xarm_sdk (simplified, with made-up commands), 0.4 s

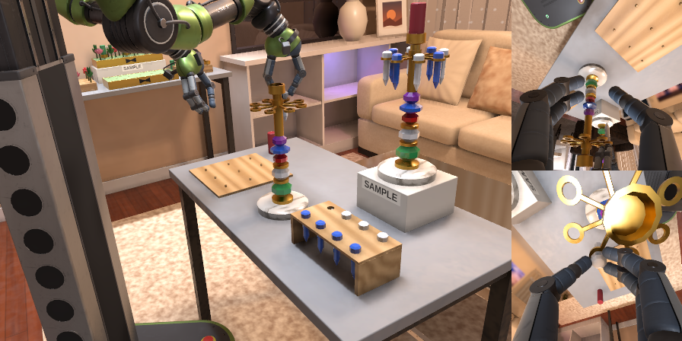R 431 197 302, 0 -1 -100, -99 -14 0, 13, tips 0 -15 145, 12 16 146, -12 16 146. L 220 239 269, 31 -14 -94, 42 91 0, 31, tips 0 25 145, 12 -24 147, -12 -24 147. Base. Camera 379 -888 538, -3 92 -39, 100 1 -7
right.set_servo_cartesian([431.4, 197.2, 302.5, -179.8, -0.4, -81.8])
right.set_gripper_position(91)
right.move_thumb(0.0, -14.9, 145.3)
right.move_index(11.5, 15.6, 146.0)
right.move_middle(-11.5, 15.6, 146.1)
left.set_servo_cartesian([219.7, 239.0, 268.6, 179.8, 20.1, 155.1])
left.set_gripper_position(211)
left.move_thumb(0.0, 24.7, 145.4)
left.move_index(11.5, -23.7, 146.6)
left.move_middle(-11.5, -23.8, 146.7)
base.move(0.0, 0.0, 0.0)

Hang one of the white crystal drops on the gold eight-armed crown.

right.set_servo_cartesian([431.5, 196.8, 299.6, -179.8, -0.4, -81.8])
right.set_gripper_position(152)
right.move_thumb(0.0, -20.1, 145.1)
right.move_index(11.5, 21.0, 146.2)
right.move_middle(-11.5, 21.0, 146.2)
left.set_servo_cartesian([219.6, 238.8, 268.7, 179.8, 20.1, 155.1])
left.set_gripper_position(207)
left.move_thumb(0.0, 24.0, 145.8)
left.move_index(11.5, -24.0, 146.8)
left.move_middle(-11.5, -23.8, 146.8)
